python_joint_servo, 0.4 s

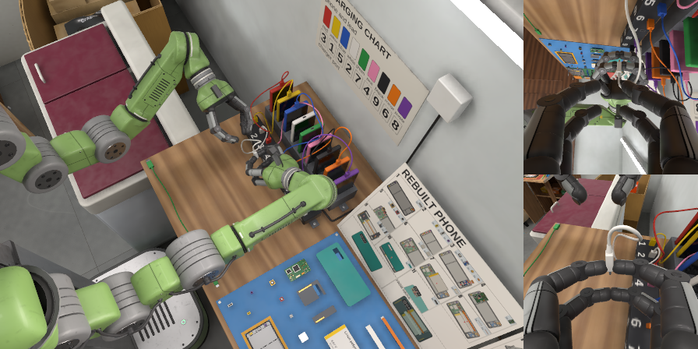R joints -2 27 53 10 98 -123 36, 592 24 152, -18 80 -57, 97 23 1, 3, tips 18 -10 130, 18 9 130, -18 5 129, -18 -6 129. L joints 12 8 47 66 117 -137 -101, 568 75 237, 13 -86 -50, 99 15 -1, 24, tips 19 20 146, 18 -20 146, -18 -19 147, -18 20 147. Torso joints 732. Base. Camera 366 -433 1172, 19 37 -91, 87 -49 -2
right.servo_j([-0.036, 0.479, 0.932, 0.177, 1.710, -2.154, 0.634])
right.gripper.move(0.003)
right.move_thumb(0.018, -0.010, 0.130)
right.move_index(0.018, 0.009, 0.130)
right.move_middle(-0.018, 0.005, 0.129)
right.move_ring(-0.018, -0.006, 0.129)
left.servo_j([0.203, 0.143, 0.828, 1.147, 2.042, -2.394, -1.768])
left.gripper.move(0.024)
left.move_thumb(0.019, 0.020, 0.146)
left.move_index(0.018, -0.020, 0.146)
left.move_middle(-0.018, -0.019, 0.147)
left.move_ring(-0.018, 0.020, 0.147)
torso.move(0.732)
base.move(0.000, 0.000, 0.000)

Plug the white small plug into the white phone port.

right.servo_j([-0.028, 0.477, 0.933, 0.168, 1.729, -2.146, 0.645])
right.gripper.move(0.000)
right.move_thumb(0.018, -0.005, 0.128)
right.move_index(0.018, 0.000, 0.126)
right.move_middle(-0.018, -0.002, 0.125)
right.move_ring(-0.018, 0.001, 0.125)
left.servo_j([0.193, 0.149, 0.794, 1.180, 1.943, -2.294, -1.813])
left.gripper.move(0.025)
left.move_thumb(0.018, 0.020, 0.146)
left.move_index(0.018, -0.021, 0.147)
left.move_ring(-0.018, 0.019, 0.147)
